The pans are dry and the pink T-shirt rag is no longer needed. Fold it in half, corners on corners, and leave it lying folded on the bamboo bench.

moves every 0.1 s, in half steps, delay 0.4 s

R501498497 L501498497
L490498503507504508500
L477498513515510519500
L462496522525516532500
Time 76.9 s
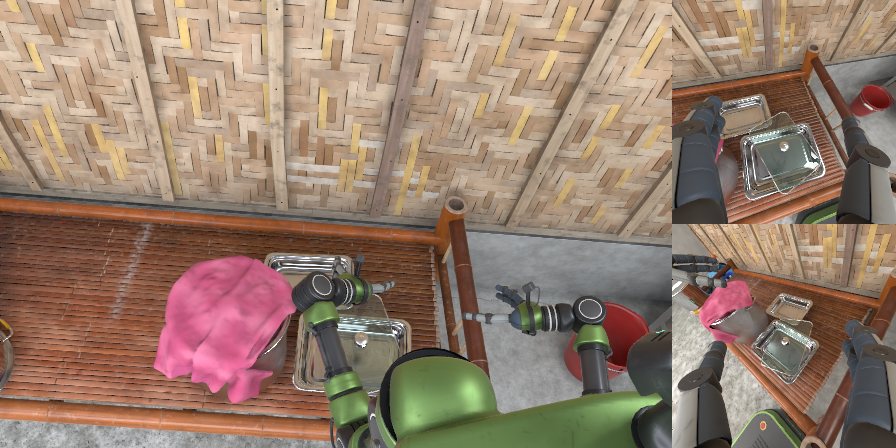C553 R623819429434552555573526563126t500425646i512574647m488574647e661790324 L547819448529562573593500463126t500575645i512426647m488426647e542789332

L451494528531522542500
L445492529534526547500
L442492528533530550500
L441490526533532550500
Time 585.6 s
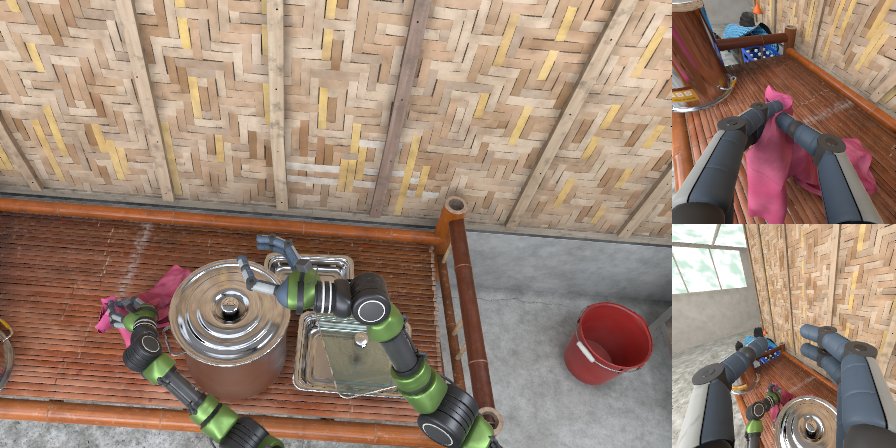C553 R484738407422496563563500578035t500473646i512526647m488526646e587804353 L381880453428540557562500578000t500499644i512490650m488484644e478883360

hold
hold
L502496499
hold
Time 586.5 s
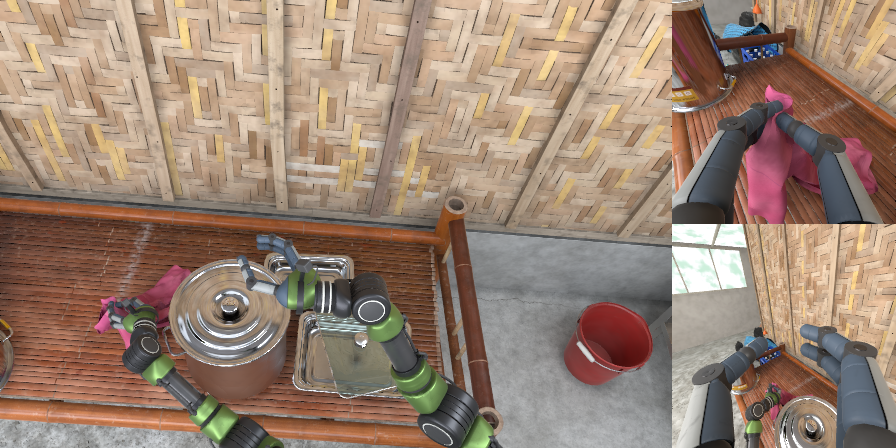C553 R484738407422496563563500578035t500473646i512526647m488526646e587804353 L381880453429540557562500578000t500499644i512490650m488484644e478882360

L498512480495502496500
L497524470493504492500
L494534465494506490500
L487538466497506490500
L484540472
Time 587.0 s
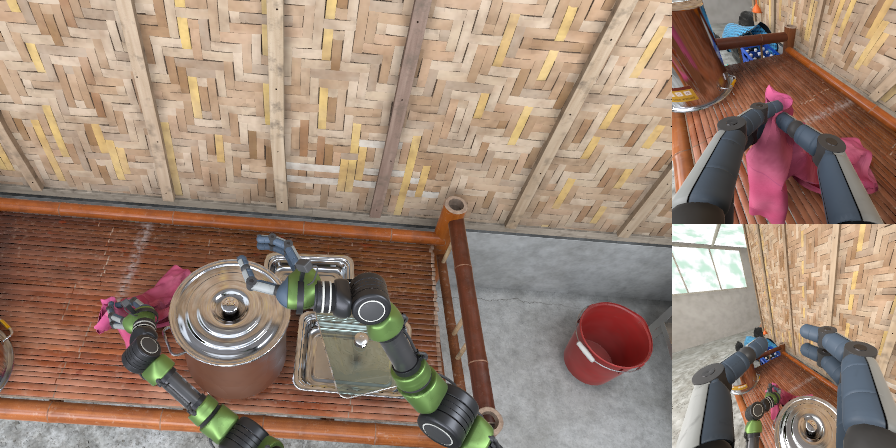C553 R484738407422496563563500578035t500473646i512526647m488526646e587804353 L381881452430542557563500578000t500498644i512490650m488484644e478882360

L482536480501500502500t500477484i500532483m500510496
L480530489504494507500t500482489i500527487m500505499
L477526492503490510500t500487493i500522490m500501500
L472526495502488508500t500489494i500521491m500499500
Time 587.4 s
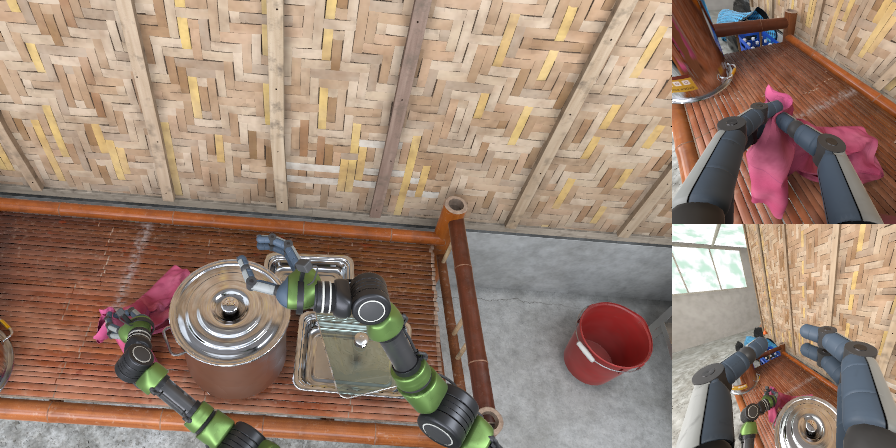C553 R484738407422496563563500578035t500473646i512526647m488526646e587804353 L378888446434547558565498576000t500498644i512490650m488484644e476883357

L468528496502488503500
L465532495501490502500
L464534493501490502500t500489494
L464536493501490502500
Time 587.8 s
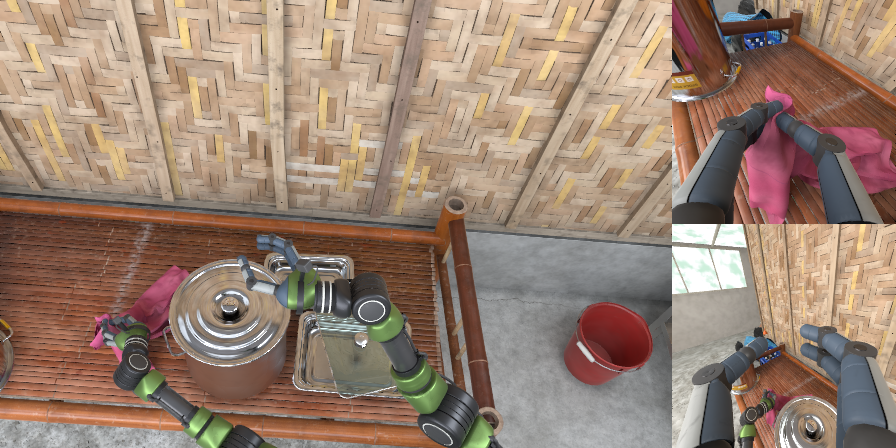C553 R484738407422496563563500578035t500473646i512526647m488526646e587804353 L374893445429543556562500579000t500499644i512490650m488482644e476884356

L467534494502488503500
L472530495503486505500
L479526496502484508500
L486520496503484510500
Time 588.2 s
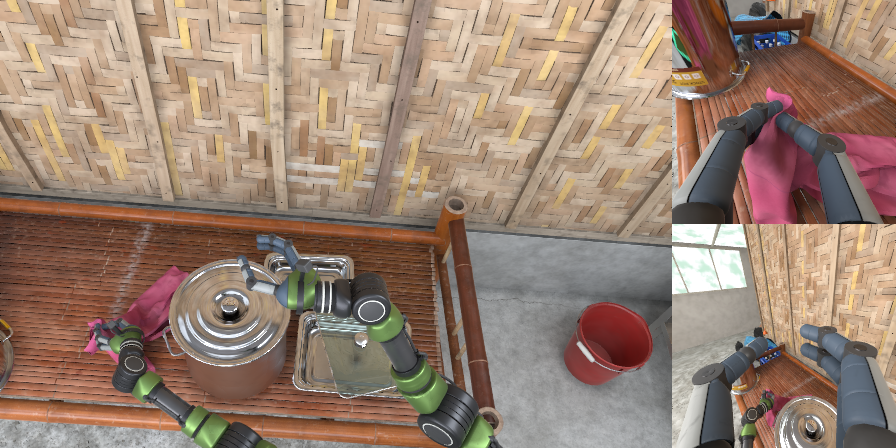C553 R484738407422496563563500578035t500473646i512526647m488526646e587804353 L367900445425542551556500583000t500499644i512490650m488482644e473878356

L491514496503486510500
L497508495501490506500
hold
hold
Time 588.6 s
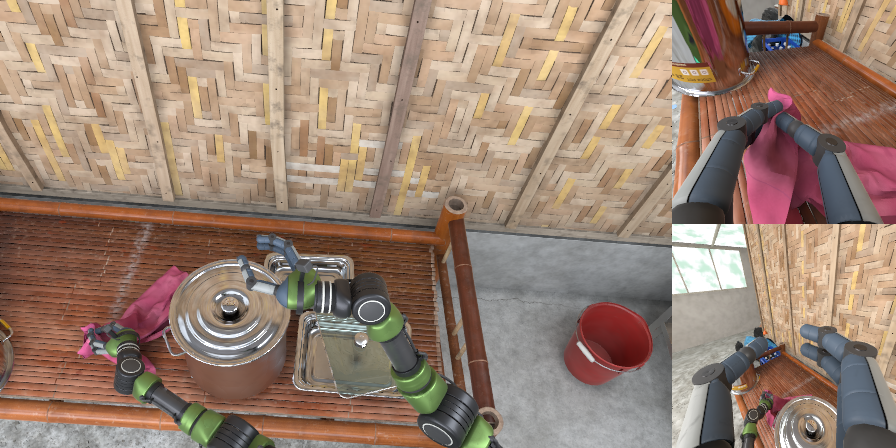C553 R484738407422496563563500578035t500473646i512526647m488526646e587804353 L362905444420538546550501587000t500499644i512490650m488482644e472872358

hold
hold
hold
hold
